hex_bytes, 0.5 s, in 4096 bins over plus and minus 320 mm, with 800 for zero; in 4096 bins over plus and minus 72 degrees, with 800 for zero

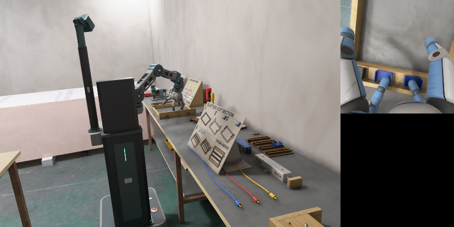R 11 517 2185, -16 97 21, 91 22 -36, 153, tips 0 -118 142, 93 0 158, 0 54 156, -41 0 157. Base. Camera 597, -2 25 97, 100 7 0

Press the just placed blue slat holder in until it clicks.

7FF800813800800800018800800800800800800800814805800800800800800800
